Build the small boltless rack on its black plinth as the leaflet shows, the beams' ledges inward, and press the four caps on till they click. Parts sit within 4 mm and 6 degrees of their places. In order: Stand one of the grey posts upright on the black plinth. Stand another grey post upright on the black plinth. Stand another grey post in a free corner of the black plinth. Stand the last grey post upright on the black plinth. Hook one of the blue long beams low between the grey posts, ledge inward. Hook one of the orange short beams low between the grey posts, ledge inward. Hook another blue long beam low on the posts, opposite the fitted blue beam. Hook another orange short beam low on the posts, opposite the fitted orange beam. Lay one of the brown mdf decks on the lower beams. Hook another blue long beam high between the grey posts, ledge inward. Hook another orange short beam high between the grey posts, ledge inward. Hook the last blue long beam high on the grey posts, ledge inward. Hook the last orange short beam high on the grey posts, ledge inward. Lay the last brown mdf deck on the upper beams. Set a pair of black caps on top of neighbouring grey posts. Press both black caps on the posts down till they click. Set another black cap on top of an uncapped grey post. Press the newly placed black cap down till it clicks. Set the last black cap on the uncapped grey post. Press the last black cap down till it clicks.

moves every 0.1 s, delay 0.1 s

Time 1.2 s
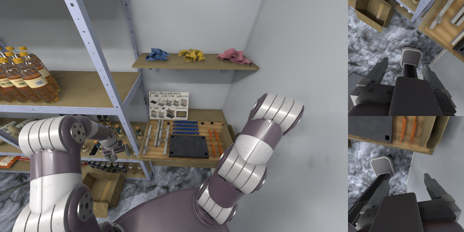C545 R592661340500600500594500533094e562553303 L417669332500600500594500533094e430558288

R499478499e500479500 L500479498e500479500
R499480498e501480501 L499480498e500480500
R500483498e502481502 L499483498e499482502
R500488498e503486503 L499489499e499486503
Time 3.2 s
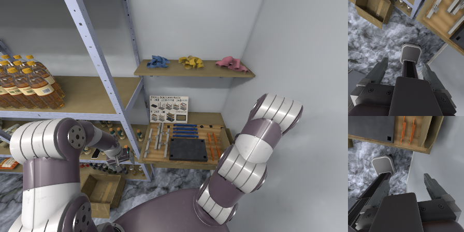C545 R592662340500600500594500533094e563553304 L426671320500600500594500533094e435555283

L499499498
L499498497
hold
hold
hold
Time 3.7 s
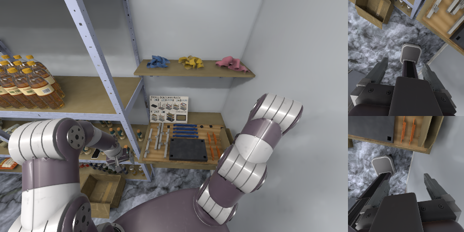C544 R592662340500600500594500533094e562553305 L426670320500600500594500533094e435554283

B503499498
B512498494
B524496487
B537493481
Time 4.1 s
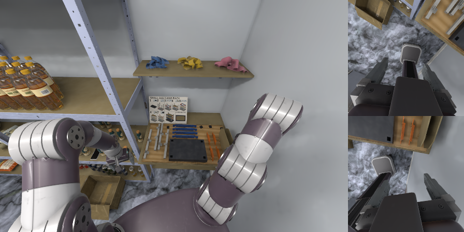C544 R592662341500600501594500533094e562553306 L426670321500600501594500533094e434554284

B547490475
B553489472
B557488470
B557488470
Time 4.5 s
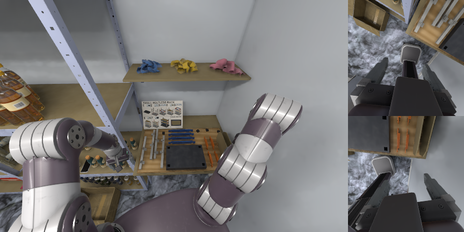C545 R592662340500600500594500533094e563553304 L426671320500600500594500533094e435554282

B553489471
B547491474
B538492479
B527495486
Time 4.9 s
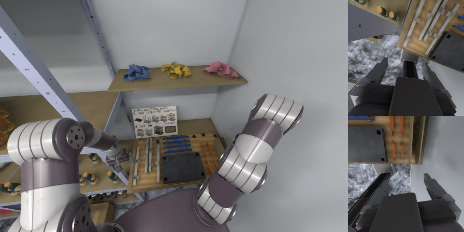C545 R592663339500600500594500533094e563553302 L426671319500600500594500533094e435554281

B514497493
hold
hold
hold
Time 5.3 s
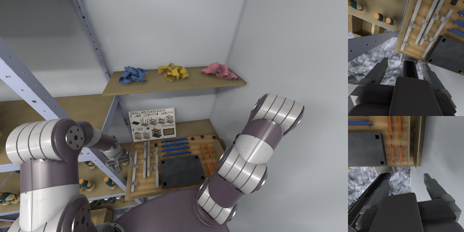C545 R592662339500600500594500533094e562553303 L426670319500600500594500533094e435554282

hold
hold
hold
hold
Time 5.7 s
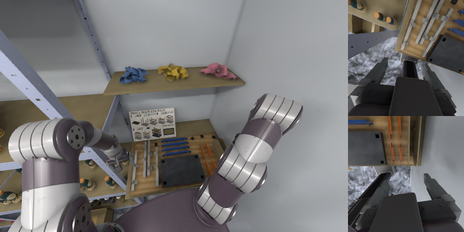C544 R592662340500600500594500533094e562553305 L426670320500600500594500533094e435554283

hold
hold
L506508503499501500490
L514519512497502499472
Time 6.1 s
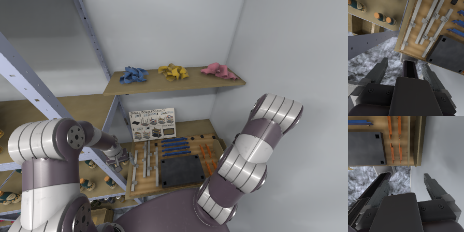C544 R592662340500600500594500533094e562553305 L427672321500600500595500533084e435555285

L523530520495504499500
L528537525494505499481
L531541527493505498500
L532541527494505498481
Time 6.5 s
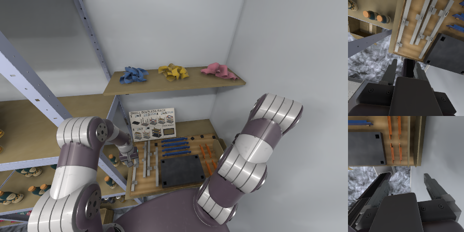C545 R592662340500600500594500533094e562553304 L438687331501600490596501526047e440570300

L532541526495505498500
L532542526496505498500
L532543526497505498500
L531544526498505498500
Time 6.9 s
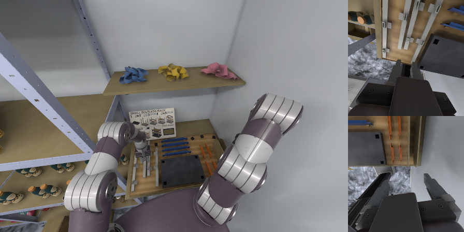C545 R592662339500600500594500533094e562553304 L450703341502598483598501520028e446585311

L529545523497505498500
L525545518497504498497
L516538508498502498497
L507529500
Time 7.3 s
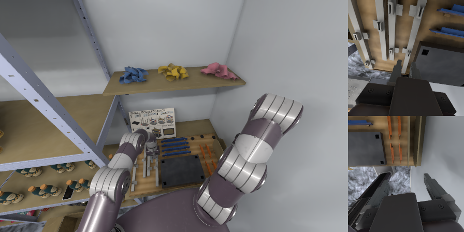C545 R592662339500600500594500533094e562553304 L462723350503597476599500514025e454615318

L502515497
L500504498
L500499499
hold
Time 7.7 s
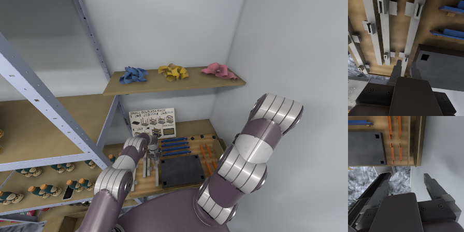C545 R592662339500600500594500533094e562553304 L463727350504597477599499514025e455619318

hold
hold
hold
hold
L500508497500501500500
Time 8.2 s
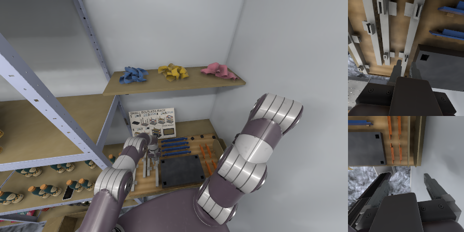C545 R592662339500600500594500533094e562553304 L463727350504597477599499514025e455619318

L500516496
L500518495
L500516495
L500516494
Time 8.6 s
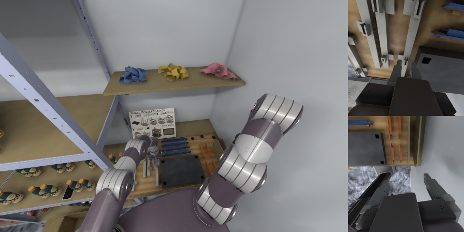C545 R592662339500600500594500533094e562553304 L463734349503597477599500513025e455625317

L500514494
L500508497
L499502498
hold
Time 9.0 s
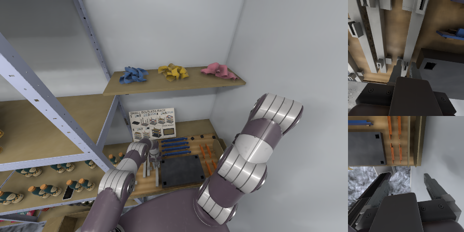C545 R592662339500600500594500533094e562553304 L463739348503597477599500513025e455629317

hold
hold
L500499499500500501475
hold
hold
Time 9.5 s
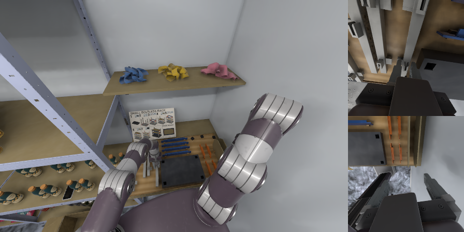C545 R592662339500600500594500533094e562553304 L463739348503597477599500513010e455629317

hold
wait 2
R486498498499507502494 L499486499
R471497497497514505480 L499473498501501499500
R455495496495522508500 L500465498503504495500
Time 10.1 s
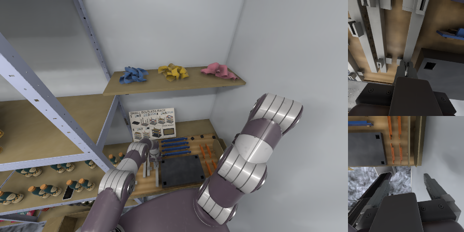C545 R588662339498600499596502526075e560552304 L463735347503597477599500513010e455623317

R442494494493529510486 L501464496506508491500
R434494494492532511500 L501466493509514487500
R432494495492533512487 L501470490511520485500
R432493495492534513500 L502473488512525484500
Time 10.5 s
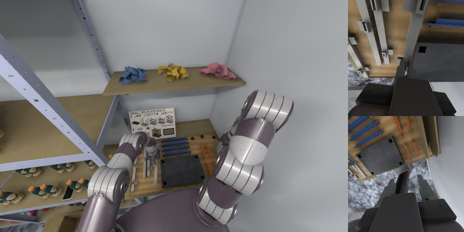C545 R564660338483598493597516484048e552550304 L464721346514598487599486496010e451604315

R432492496490535512493 L503474486512527484500
R434493496487534511500 L502475485514529485500
R435493495484533511500 L501475486517529487500
R436493495483532511500 L501476486519529489500
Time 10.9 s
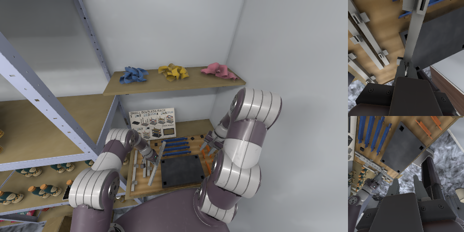C545 R536658336464593490574522437040e544548304 L465711341531595497584471453010e445593309

R437492495483532511500 L501476485520529490500
R439492496483531510500 L502477485520529490500
R444493496484529510500 L502477485519529490500
R456494497488523508500 L502477485519528490500
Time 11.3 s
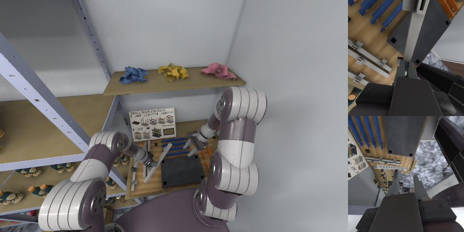C545 R511655335447584488535509407040e537548306 L466701335545589508552481417010e440587298

R469495498492516506500 L502478486518525490500
R484497499496508504500 L502483489514520492500
L502488492509514495500
R500499499 L501494496504507497500
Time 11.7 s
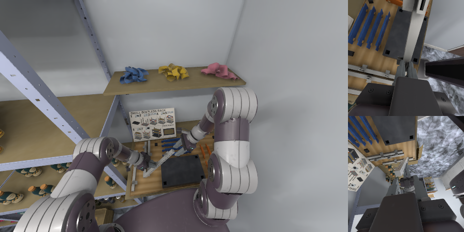C544 R500654334440580490517501401040e535548306 L467694331558581511522497403010e438585293

R500499499 L501497498
hold
hold
hold
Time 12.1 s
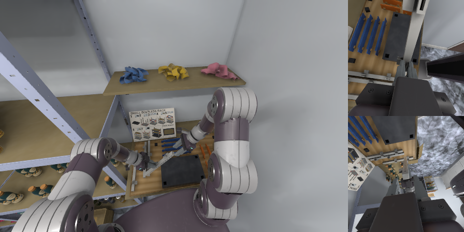C545 R500654334439579491516501401040e535548306 L467693330560579510516500401010e437585292

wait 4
R500499498 L500499499
hold
hold
hold
R495507498499501500497
R490515498499501500497 L500499499
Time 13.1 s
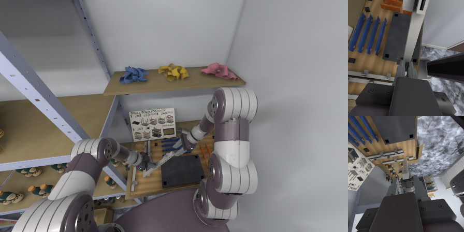C544 R500654334439579491516501401038e535548306 L467693330560579510516500401010e437585293

R488517498
R489514497 L500499499
R490513496
R491511496
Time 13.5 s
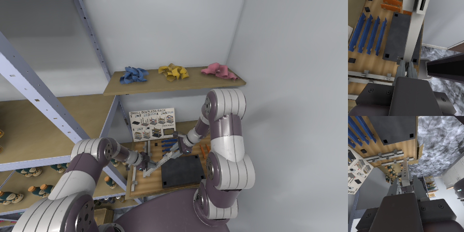C545 R494662333439579490516500401037e532553312 L467693330560579510516500401010e437585292

R494506497
R498501499501501501463
L500499499
R500499499500500500500
